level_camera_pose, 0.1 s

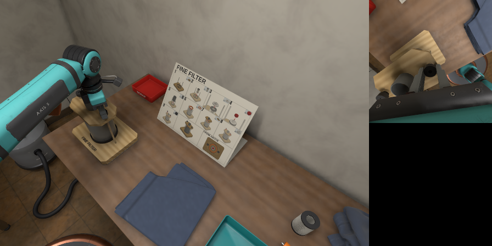R -299 597 552, -1 100 0, 47 0 -88, 28. Base. Camera 1654, 1 76 65, 100 -1 0
R425649388499600500547500412028 B500500500

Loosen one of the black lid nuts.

R426649388500600500518499402043
